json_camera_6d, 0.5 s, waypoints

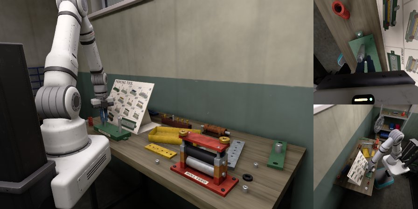R -291 82 1083, 5 97 25, 85 -17 49, 8. Base. Camera 402, -5 -97 -25
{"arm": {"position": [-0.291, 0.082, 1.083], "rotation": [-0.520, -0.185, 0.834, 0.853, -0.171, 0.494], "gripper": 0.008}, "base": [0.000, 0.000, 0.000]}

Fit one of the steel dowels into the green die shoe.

{"arm": {"position": [-0.290, 0.104, 1.089], "rotation": [-0.520, -0.184, 0.834, 0.853, -0.170, 0.494], "gripper": 0.000}, "base": [0.000, 0.000, 0.000]}
